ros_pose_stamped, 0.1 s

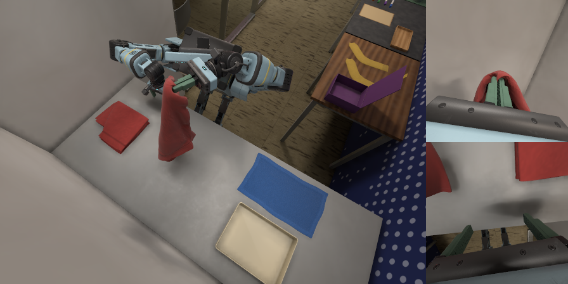R 416 -119 1016, 0 0 -100, 0 -100 0, 110. L 593 138 1431, 87 -50 0, -50 -87 -1, 3. Base. Camera 914 411 1907, -40 -16 -90, -45 89 4
right_pose: {position: {x: 0.4155, y: -0.1190, z: 1.0165}, orientation: {x: -1.000, y: 0.001, z: 0.000, w: 0.001}}
right_gripper: {position: 0.1100}
left_pose: {position: {x: 0.5926, y: 0.1375, z: 1.4315}, orientation: {x: 0.683, y: -0.183, z: 0.683, w: 0.179}}
left_gripper: {position: 0.0030}
base: {forward: 0.0000, left: 0.0000, turn_left: 0.000}

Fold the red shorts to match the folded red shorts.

left_pose: {position: {x: 0.5926, y: 0.1375, z: 1.4322}, orientation: {x: 0.682, y: -0.182, z: 0.685, w: 0.180}}
left_gripper: {position: 0.0000}
base: {forward: 0.0117, left: 0.0293, turn_left: 0.000}
